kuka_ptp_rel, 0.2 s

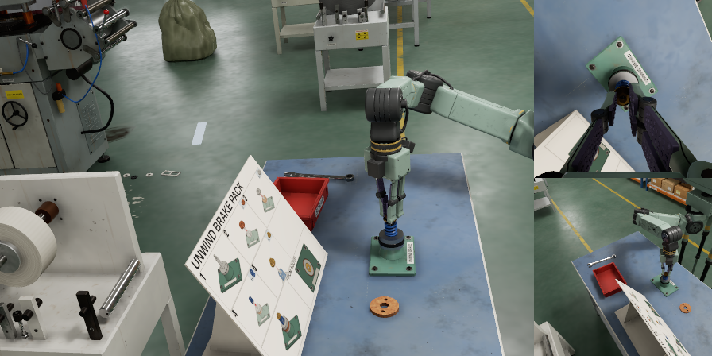R joints 27 104 -70 109 -70 104 -151, 599 218 125, 0 0 -100, -85 53 0, 16. Torso joints 576. Base. Camera 452 1423 830, 29 -85 -44, -96 -26 -13

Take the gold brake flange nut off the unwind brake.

PTP_REL {A1 0.06, A2 -0.15, A3 0.13, A4 0.03, A5 0.00, A6 0.07, A7 -0.99}
GRIP(9.8)
